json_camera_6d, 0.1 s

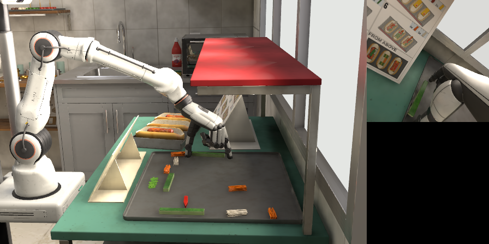R 90 110 1521, 3 96 27, 98 2 -17, 87, tips 21 -7 177, 21 141 179, 9 62 105, -14 57 94, -30 55 85. Base. Camera 540, -2 -96 -27
{"arm": {"position": [0.090, 0.110, 1.521], "rotation": [0.171, -0.270, 0.948, 0.985, 0.016, -0.173], "gripper": 0.087, "thumb": [0.021, -0.007, 0.177], "index": [0.021, 0.141, 0.179], "middle": [0.009, 0.062, 0.105], "ring": [-0.014, 0.057, 0.094], "little": [-0.030, 0.055, 0.085]}, "base": [0.000, 0.000, 0.000]}

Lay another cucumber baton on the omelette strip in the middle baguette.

{"arm": {"position": [0.089, 0.111, 1.521], "rotation": [0.172, -0.269, 0.948, 0.985, 0.014, -0.174], "gripper": 0.074, "thumb": [0.021, 0.001, 0.178], "index": [0.021, 0.134, 0.180], "middle": [0.009, 0.062, 0.101], "ring": [-0.014, 0.057, 0.090], "little": [-0.029, 0.056, 0.081]}, "base": [0.000, 0.000, 0.000]}
